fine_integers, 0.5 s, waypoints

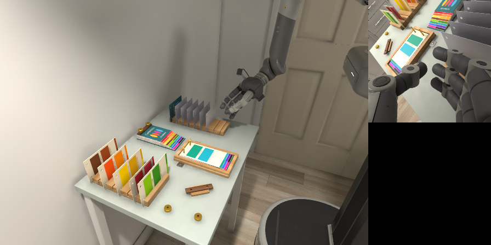R 519 -11 114, 49 69 -52, 49 -72 -49, 8, tips 0 -16 176, 30 14 178, 0 15 178, -30 14 178. Base. Camera 369 869 599, 32 -79 -53, -93 -37 -1
51905,-1143,11438,-22354,-3838,-8995,756,0,-1631,17578,3034,1364,17806,0,1455,17789,-3034,1362,17797,0,0,0

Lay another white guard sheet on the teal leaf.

56054,-7452,13434,-22227,-11361,-10198,775,0,-1590,17574,3034,1360,17806,0,1510,17793,-3034,1375,17799,-1,0,-3
